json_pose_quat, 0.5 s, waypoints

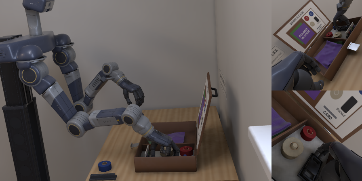R 621 -304 40, 0 0 -100, 100 9 0, 68, tips 14 5 125, 24 89 125, 6 86 125, -10 42 56, -22 41 51. L 462 59 163, 15 -9 -99, -85 50 -17, 20, tips 15 -29 124, 21 -65 125, 4 -64 125, -12 -65 121, -27 -67 109. Base. Camera 734 -1657 696, -14 96 -25, 99 12 -10
{"right": {"position": [0.621, -0.304, 0.040], "rotation": [0.001, -0.673, -0.740, -0.001], "gripper": 0.068, "thumb": [0.014, 0.005, 0.125], "index": [0.024, 0.089, 0.125], "middle": [0.006, 0.086, 0.125], "ring": [-0.010, 0.042, 0.056], "little": [-0.022, 0.041, 0.051]}, "left": {"position": [0.462, 0.059, 0.163], "rotation": [0.041, -0.496, 0.864, -0.074], "gripper": 0.020, "thumb": [0.015, -0.029, 0.124], "index": [0.021, -0.065, 0.125], "middle": [0.004, -0.064, 0.125], "ring": [-0.012, -0.065, 0.121], "little": [-0.027, -0.067, 0.109]}, "base": [0.000, 0.000, 0.000]}

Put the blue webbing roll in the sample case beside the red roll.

{"right": {"position": [0.621, -0.304, 0.087], "rotation": [0.001, -0.667, -0.745, -0.001], "gripper": 0.071, "thumb": [0.014, 0.004, 0.125], "middle": [0.006, 0.090, 0.125], "ring": [-0.010, 0.040, 0.062], "little": [-0.021, 0.039, 0.057]}, "left": {"gripper": 0.021, "thumb": [0.015, -0.028, 0.125]}}
